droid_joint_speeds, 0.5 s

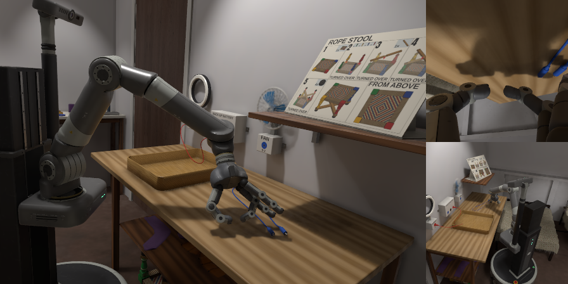R joints 20 25 17 97 -67 61 -2, 669 -218 40, 23 -54 -81, 97 21 13, 22, tips 0 -24 158, 30 122 160, 0 22 160, -30 124 157. Torso joints 468. Base. Camera 569 -978 439, 2 98 -22, 100 0 8

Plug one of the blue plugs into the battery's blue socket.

[-0.21, 0.37, -0.07, -0.52, -0.12, 0.17, -0.10, 0.85, 0.000, 0.000, 0.000, 0.000, 0.000, 0.000, 0.000, 0.000, 0.000, 0.000, 0.000, 0.000, 0.000, 0.000, 0.000, 0.000]
